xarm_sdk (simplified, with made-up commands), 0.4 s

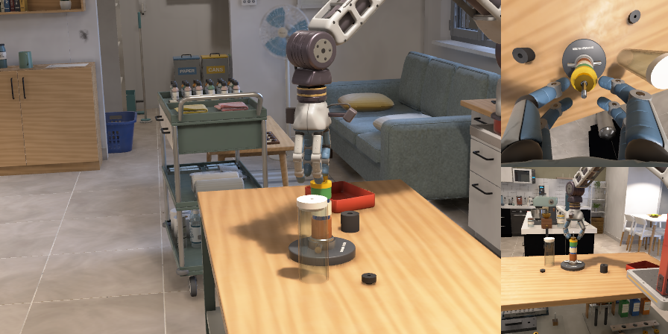R 808 302 177, 0 0 -100, 39 92 0, 42, tips 18 -29 146, 18 29 147, -18 28 146, -18 -28 147. Camera 1114 1885 572, -11 -97 -23, -99 12 -3
arm.set_servo_cartesian([807.6, 302.4, 176.8, 179.9, 0.1, 157.0])
arm.set_gripper_position(282)
arm.move_thumb(18.0, -29.0, 146.2)
arm.move_index(18.4, 28.8, 146.7)
arm.move_middle(-18.4, 28.2, 146.3)
arm.move_ring(-18.4, -28.0, 146.6)

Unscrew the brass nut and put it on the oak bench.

arm.set_servo_cartesian([795.5, 293.0, 177.1, 179.9, 0.1, 102.5])
arm.set_gripper_position(280)
arm.move_thumb(18.0, -29.1, 146.1)
arm.move_index(18.4, 28.1, 146.2)
arm.move_middle(-18.4, 27.7, 146.4)
arm.move_ring(-18.4, -27.7, 146.6)
